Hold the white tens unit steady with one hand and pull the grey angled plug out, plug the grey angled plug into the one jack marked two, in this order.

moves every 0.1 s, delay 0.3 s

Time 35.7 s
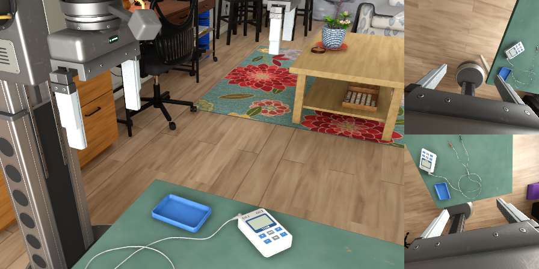C529 R468560361500600500458500409110e408468358 L543560455500600500459500409110e519488511

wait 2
R499500499
R499500498500498499500
R498500496501497499500
R497500495501496499500
R496500493501496498500e491499498
R495500492502495497500e488499498
R493500491502493497500e486501496
R492501490502492497500e485502495
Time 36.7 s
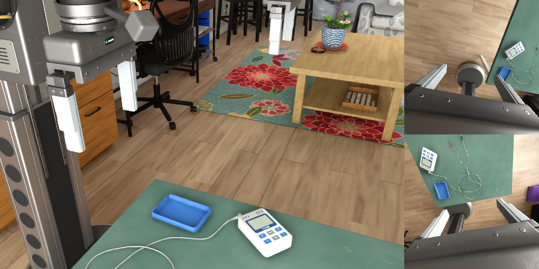C529 R467560359502600501463501407110e405468357 L543560455500600500459500409110e519488511

R492502488502491496500e483502495
R492502488503490495500e481503494
R490503487503489494500e479504494
R489504487502488494500e477506493
R488505487502487493500e476507493
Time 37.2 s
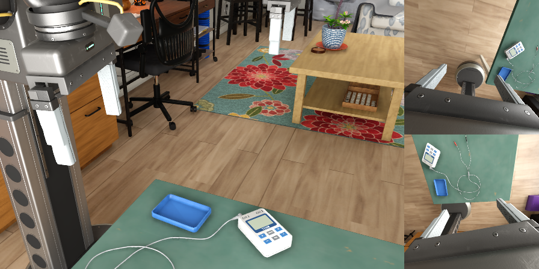C529 R464561354508600505476507403110e397469354 L543560455500600500459500409110e519488511

R488505487502486492500e475508492
R488506487502485491500e474510492
R488509488502484489500e473512492
R488510489502483488500e472514493
R488511491501482487500e472516492
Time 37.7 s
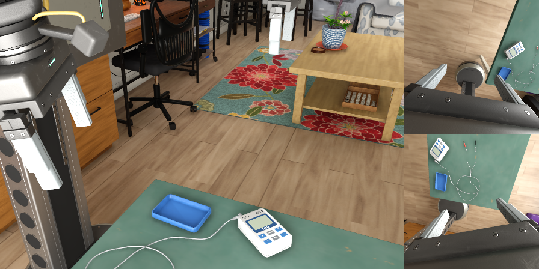C529 R458563347518597513501513401110e384473350 L543560455500600500459500409110e519488511

R489513492500482486500e472520491
R491514493499481485500e472523491
R493516493498481483500e472527491
R497518493496481480500
R503520493494482478500
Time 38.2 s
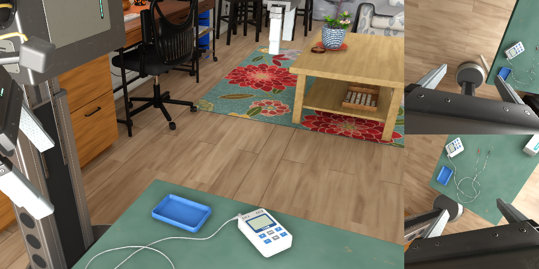C529 R451569341535591524536510407110e369483346 L543560455500600500459500409110e519488511

R509522493493484477500e476547487
R517524492491486477500e481555486
R523524492490489477500e488562487
R528524492489492479500e491563489
R532524494489494480500e499565492
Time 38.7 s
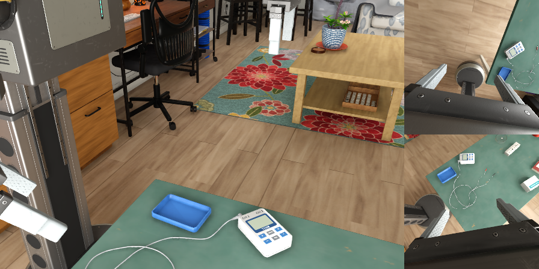C529 R453580338558576530563483424110e356505340 L543560455500600500459500409110e519488511

R535524496488495481500
R538524500488496482500
R541523503488497484500e516563501
R545524508488497485500
R548522513487497486500
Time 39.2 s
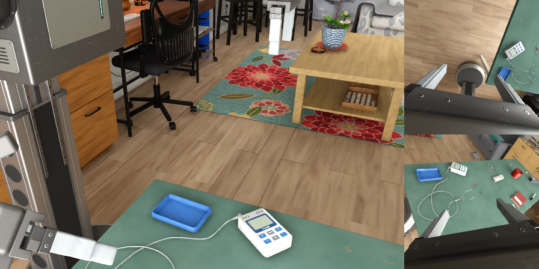C529 R469593334578556526559446441110e356539336 L543560455500600500459500409110e519488511

R550521520486497487500e533559512
R553519526486497487500e538558516
R556516532486496488500e544555520
R559513538486496489500e549550524
R560509545486495490500e553545528
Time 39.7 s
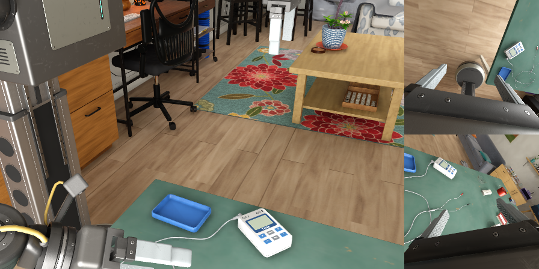C529 R494605341589540521545420460110e372571341 L543560454500600500459500409110e519488511

R561505552485494491500e556540531
R560499559484494492500e558534534
R560493565484493492500e559528538
R559486569484493492500e561521542
R557478568484495493500e560514545
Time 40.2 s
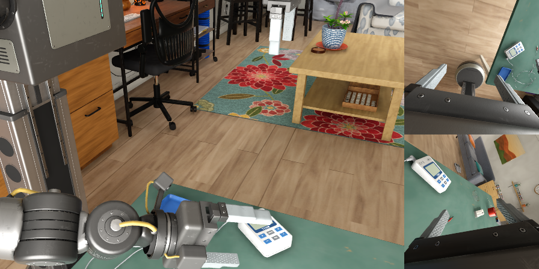C529 R522610361593529521533407485110e395591352 L543560454500600500459500409110e519488511

R556466559485498493500e560508547
R553452535489506496500e557501547
R544443497496516500500e551495542
R526444457504525505500e539491533
R506457430512530508500e528491524
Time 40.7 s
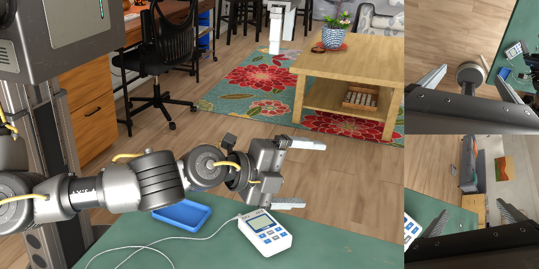C529 R556598397595523523519403517110e433600378 L543560455500600500459500409110e519488511

R489470419519532510500e521492519
R476484421523531512500e518492516
R466496429526529513500e516492514
R461508441530528513500e515492514
R459519455537527513500
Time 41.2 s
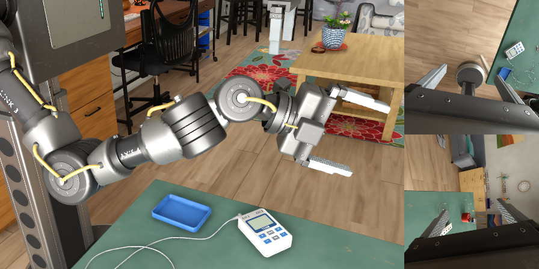C529 R563576370592535483533406489110e449595391 L543560454500600500459500409110e519488511

R463528472547529512500
R477534494556532509500
R495532515557533506500
R509526527551531505500
R516520531545529506500
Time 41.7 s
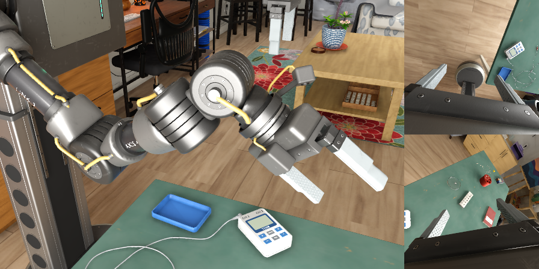C529 R545583348570568480528448419110e459589401 L543560455500600500459500409110e519488511

R518516532540527507500
R518513532534524508500
R516512534530522510500
R513511533527520512500
R509511532523518514500e507489502
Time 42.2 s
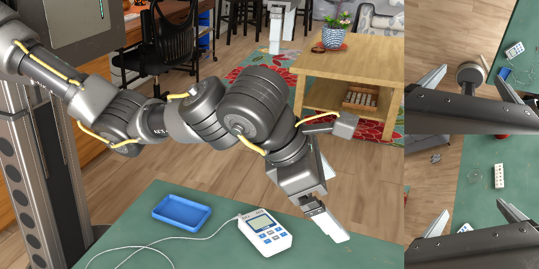C529 R551595363561579511478529407110e467580408 L543560455500600500459500409110e519488511

R504512529519515517500e505491500
R498513526515513518500
R493513522511510520500
R486515516507507522500
R480515509503505522500
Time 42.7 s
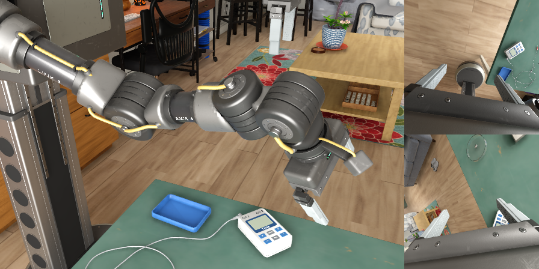C529 R556602380546584528440553440110e471574409 L543560455500600500459500409110e519488511

R476515503500504521500
R476512498498502519500
R476510495497501517500
R478509494497501515500
R480508494497501513500
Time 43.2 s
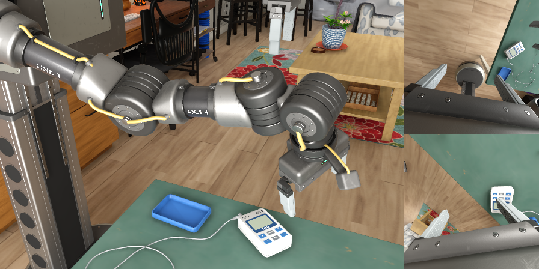C529 R549609386519593531419533452110e472571405 L543560455500600500459500409110e519488511

R483506494497501511500
R486504494498501509500
R489503495498501507500
R492502497499500505500
R496501498
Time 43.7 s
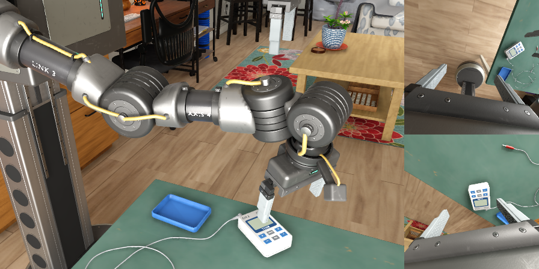C529 R537614382493596526412506453110e471569400 L543560455500600500459500409110e519488511

hold
hold
hold
R499508500499500500490 L495509491498502500460e501502501
R499516501 L489520482495504501500e505509500
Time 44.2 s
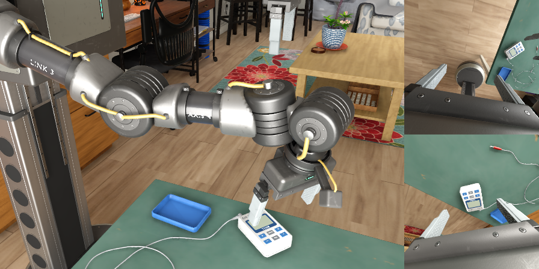C529 R534614381487596525412500453110e471568399 L543560455500600500459500409110e519488511

R498524502 L484531473493506501500
R499527502 L482536467491507501500
R498528503 L481540465490508501500
R498525503 L481540465489508501500
R498522504 L481541465488509500500
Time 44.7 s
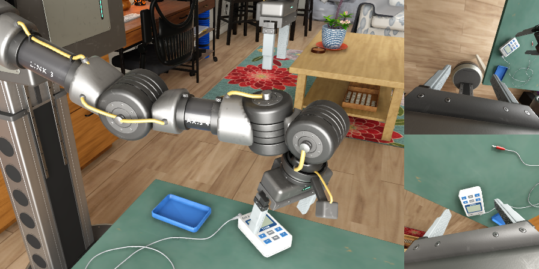C529 R534623382487596524412500453100e470570400 L537572444498600491452491413077e522495509

R498518504500500500485 L482541466487509500500
R498514503 L482542467487510500500e507535496
R499510502500500500460 L484542467486510499500
R499505502500500500460 L485543468485510498500
R500501501500500500460 L486544469484511497500
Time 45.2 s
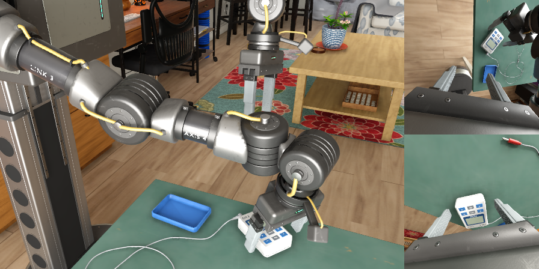C529 R533634383487596524412500453089e469573401 L528594426494596472438474426070e526513506

R500500501500500500490 L489544472483511497500
R500500500500500500490 L492541476484510497500e501542504
R500500500500500500490e499500500 L495533482486508496500
Re499503500 L497524487488507496500
L499515494
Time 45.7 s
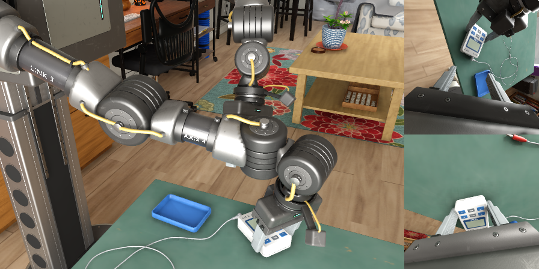C529 R533635384487596524412500453064e469573401 L521614412490586450426460446070e528532505

L501504498497501499500
hold
hold
hold
L500505498500500500460
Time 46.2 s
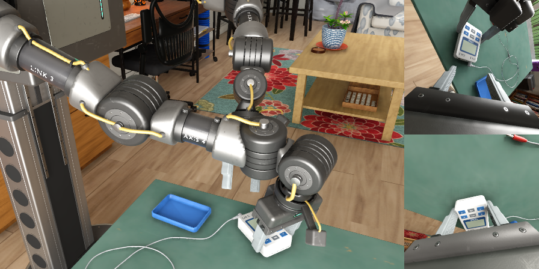C529 R533635384487596524412500453064e469573401 L520623407489579440421457457070e528544507

L500510496500500500460
L499515494500501500460
L499516493500501500460
L499516492500501500464
L499514492
L498512492
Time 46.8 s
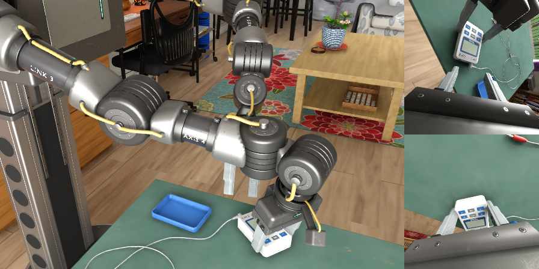C529 R533635384487596524412500453064e469573401 L519628405489579440420457458045e526548504

L499509493
L499507495
L500505497
hold
hold
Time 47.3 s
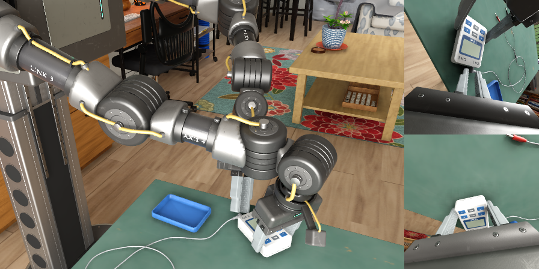C529 R533635384487596524412500453064e469573401 L519633402488579440420457459016e523552500

L500500499500500500484
hold
hold
hold
L500501500
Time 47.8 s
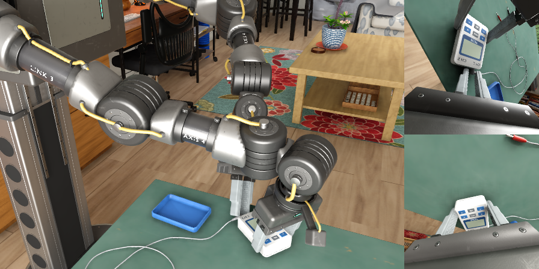C529 R533635384487596524412500453064e469573401 L519635401488579440420457459016e522553499

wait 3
L499501501
L498501503
L497501505e502497503
L496500506
L496500508
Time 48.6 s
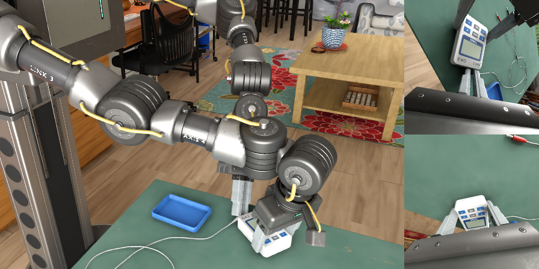C529 R533635384487596524412500453064e469573401 L519635401488579440420456459008e522553499

L495500508
L495499508
L497498506
L500499505
L503500504
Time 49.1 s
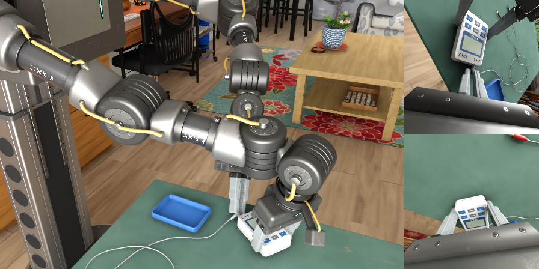C529 R533635384487596524412500453064e469573401 L517635404488579440420457459008e524552502

L508500505
L512500506
L514500505
L514500504
L511500502
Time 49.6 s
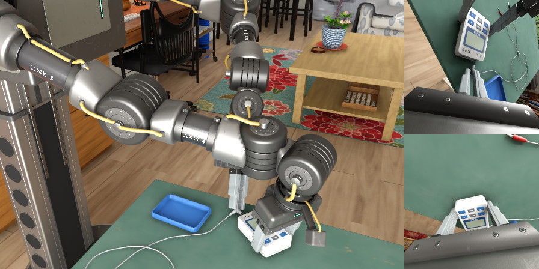C529 R533635384487596524412500453064e469573401 L519634407488579440420457459008e525551505

L508500500
L504501498
L502501498
L500500499
hold
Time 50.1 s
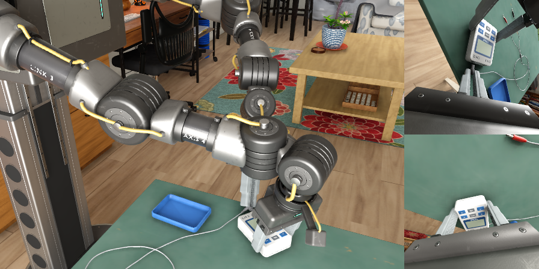C529 R533635384487596524412500453064e469573401 L524634408488579440420456459008e526551506

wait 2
L500500499
L501500499
L501500498
L501500498
hold
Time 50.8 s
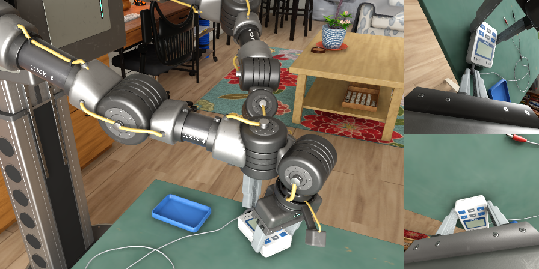C529 R533635384487596524412500453064e469573401 L525634407488579440420457459008e525552505

L501500499
L500500499
L500500499
L501500498
L502500497
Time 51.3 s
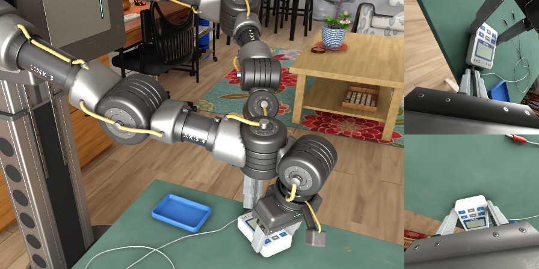C529 R533635384487596524412500453064e469572401 L525635406488579440420456459008e525552504

L501500497
hold
hold
L502499496
L503499494
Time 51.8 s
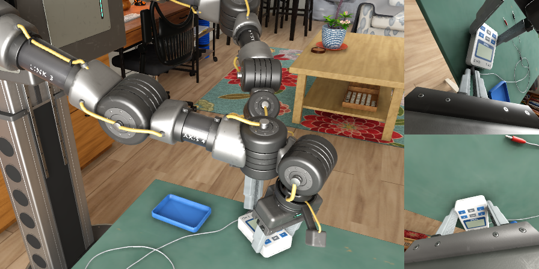C529 R533635383487596524412500453064e469572401 L526635406488579440420457459008e525552503

L504499493
L504499492
L504499492
L504499492
L504499493
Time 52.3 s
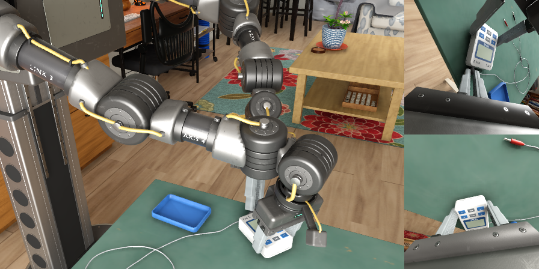C529 R533635382488597523411500454064e469572400 L526635405487580441420456459008e524552501

hold
L502499496
L501499499
L499499501e503498505
L499499503
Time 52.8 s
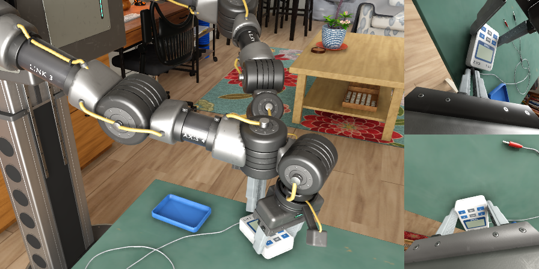C529 R533635382488597522411500454064e469572400 L527635404487580441420457459008e523552500

hold
L500499500
hold
hold
L502498497
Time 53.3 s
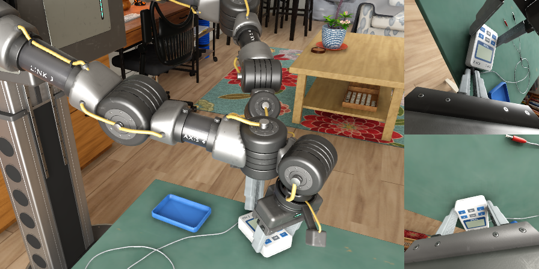C529 R533635383487596524412500453064e469573401 L526635405488579440420457459008e524551502

L503497494
L503497492
L503498491
L503499492
L504500493
R498502506 L505499495
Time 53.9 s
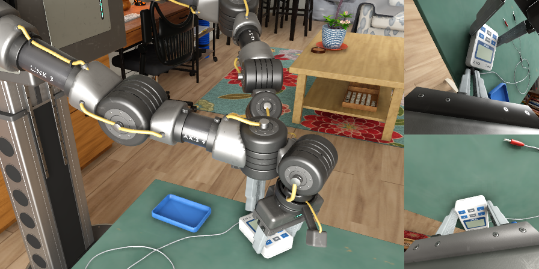C529 R533635382488597523411500454064e469573400 L526635404487580441420457458008e524551501

L505498495
hold
L502498495
hold
L502499496
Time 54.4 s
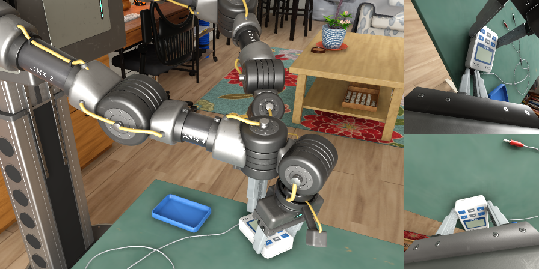C529 R533635382488597523411500454064e469573400 L527635403487580441420456459008e523551500

L501500498
L499500501
L498500503
L498500504
L498500503
